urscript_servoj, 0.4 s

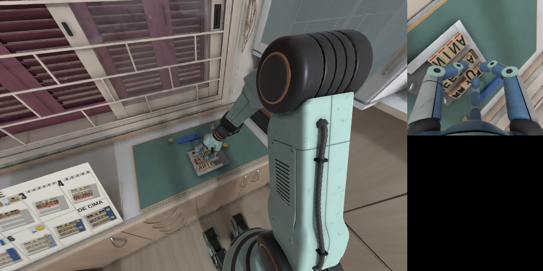R joints 12 18 121 54 39 -83, 412 31 95, 16 46 -87, 87 35 35, 28, tips 0 -24 147, 16 9 145, -21 13 147. Torso joints 188. Base. Camera 49 179 685, 60 -26 -75, -40 -92 0
servoj([0.2092, 0.3148, 2.1201, 0.9479, 0.6893, -1.4556])
rq_move(204)
set_thumb([0.000, -0.024, 0.147])
set_index([0.016, 0.009, 0.145])
set_middle([-0.021, 0.013, 0.147])
set_torso([0.188])
set_base([0.000, 0.000, 0.0000])

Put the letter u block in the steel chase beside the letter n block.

servoj([0.3791, 0.3511, 2.1751, 0.9212, 0.7462, -1.7249])
rq_move(231)
set_thumb([0.000, -0.021, 0.145])
set_middle([-0.018, 0.008, 0.145])
